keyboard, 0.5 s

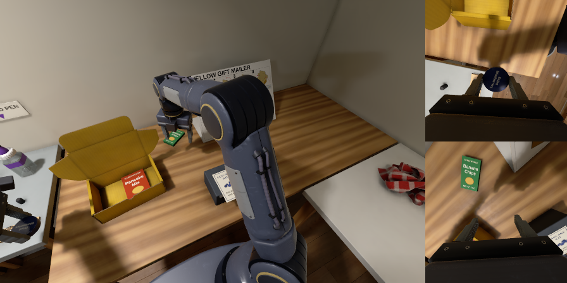R -129 498 487, -1 100 4, 98 1 -18, 81. L -497 503 162, 12 99 7, 53 0 -85, 56. Base. Camera 634, 0 73 68, 100 0 0

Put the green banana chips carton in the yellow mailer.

R> a35 f31 w94 k3 e16 x8 L> x4
